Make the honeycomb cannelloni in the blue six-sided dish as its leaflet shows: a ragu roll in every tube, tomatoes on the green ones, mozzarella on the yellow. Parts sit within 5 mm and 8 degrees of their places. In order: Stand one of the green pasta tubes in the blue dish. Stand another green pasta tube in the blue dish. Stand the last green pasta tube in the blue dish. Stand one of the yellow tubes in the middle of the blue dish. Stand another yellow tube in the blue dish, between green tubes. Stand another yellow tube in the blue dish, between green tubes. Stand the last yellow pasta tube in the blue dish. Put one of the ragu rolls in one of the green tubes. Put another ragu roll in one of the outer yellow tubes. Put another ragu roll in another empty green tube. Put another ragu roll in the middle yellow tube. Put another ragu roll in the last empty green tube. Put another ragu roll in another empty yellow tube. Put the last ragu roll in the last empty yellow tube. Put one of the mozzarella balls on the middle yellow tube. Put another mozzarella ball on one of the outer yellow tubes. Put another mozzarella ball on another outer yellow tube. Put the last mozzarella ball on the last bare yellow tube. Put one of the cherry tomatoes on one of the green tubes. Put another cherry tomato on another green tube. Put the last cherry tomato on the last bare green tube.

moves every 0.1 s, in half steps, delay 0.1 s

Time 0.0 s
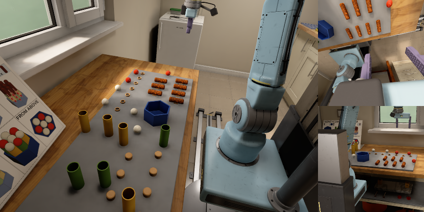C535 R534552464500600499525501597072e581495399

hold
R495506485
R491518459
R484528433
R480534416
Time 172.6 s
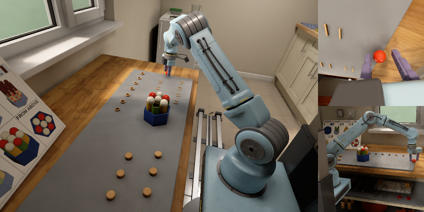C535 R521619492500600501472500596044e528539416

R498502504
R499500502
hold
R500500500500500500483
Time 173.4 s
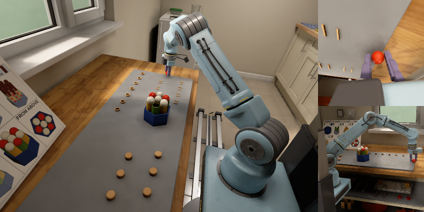C535 R520619492500600500472500596028e528539416

R498478488500496500500
R496462472500492500500
R491460442500484500500e495448448
R487468415500476500500e497434429
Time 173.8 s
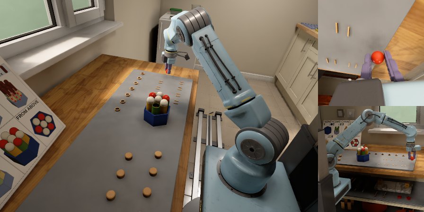C535 R519613486500600501465499594028e528532410

R485470401500472500500e504430422
R487470400500472500500e510434422
R485472399498470499500
R485472401498472499500
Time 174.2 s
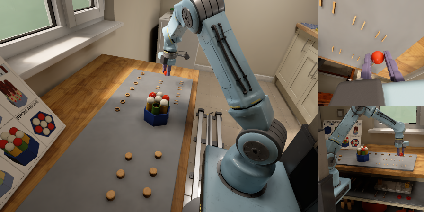C535 R516606463500600501446499584028e530517392

R485472401498472499500
R485470399500472500500
R485472401500472500500
R485472401498470499500e538460429
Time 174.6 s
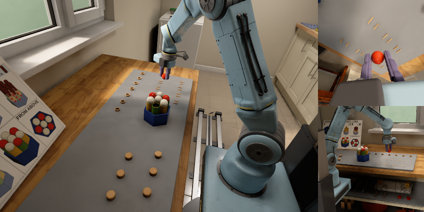C535 R513600441499600501429499570028e538505376

R485472401498470499500
R485470399500472500500
R485470401500472500500
R485472401498472499500
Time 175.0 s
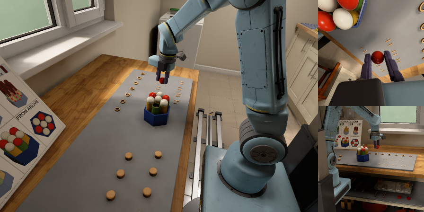C535 R510593419499600501415499553028e549498362

R485472401499472497500
R485472401500472500500
R485482405500474500500
R487496415498476499500
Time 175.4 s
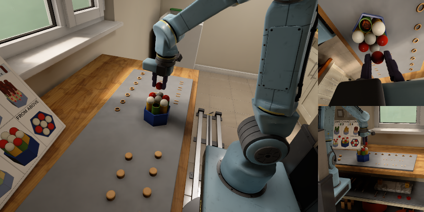C535 R506588397500600501406499533028e562494354

R489520437498482499500
R494540461498488499500
R497542481
R499532493500498500500
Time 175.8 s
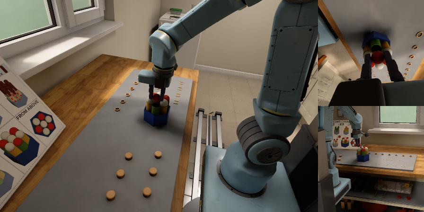C535 R505594388500600500403500524028e560494353

R501518498
hold
hold
hold
hold
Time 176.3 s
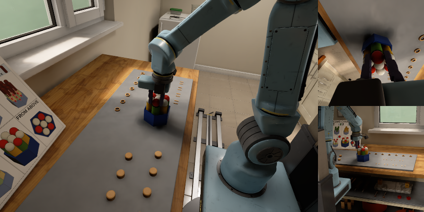C535 R505597387500600500403500523028e559494353

hold
R499504502
R500508504
hold
R500502500500500500507
hold
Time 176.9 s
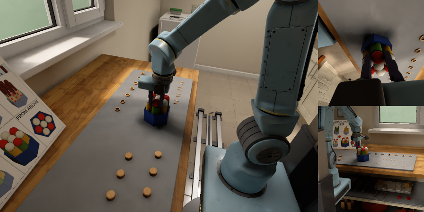C535 R505598388500600500403500523028e558495354

R500502500
hold
R500496500
R501472498
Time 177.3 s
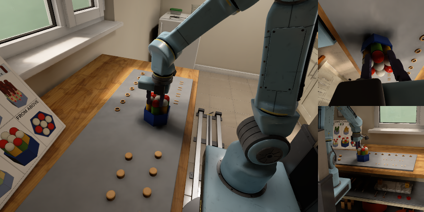C535 R505598388500600500403500523035e558495354

R506446496500500500537
R524428488
R541426478
R553438470
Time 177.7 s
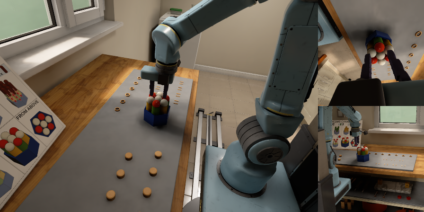C535 R510583385500600501403500523035e573492352

R559460468
R547476474
R532484481
R515494491
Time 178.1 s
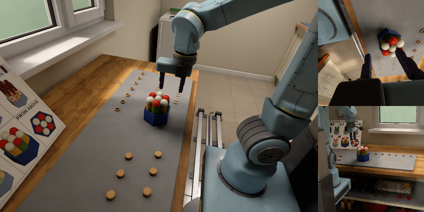C535 R520577380500600501403500523066e589493351

hold
R500500500
hold
hold
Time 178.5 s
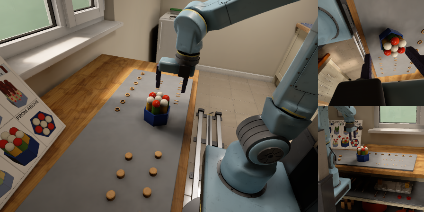C535 R521577379500600501403500523072e590493351

hold
hold
hold
hold
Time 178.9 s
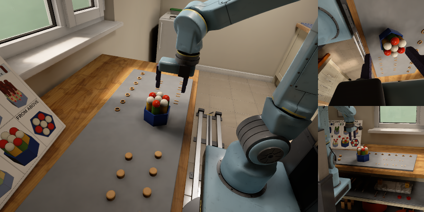C535 R521577379500600501403500523072e590493351

hold
hold
hold
hold
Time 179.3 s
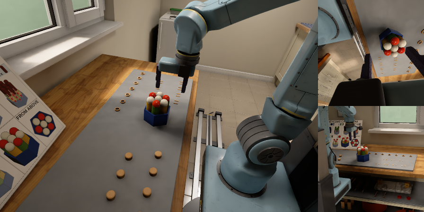C535 R521577379500600501403500523072e590493350

done
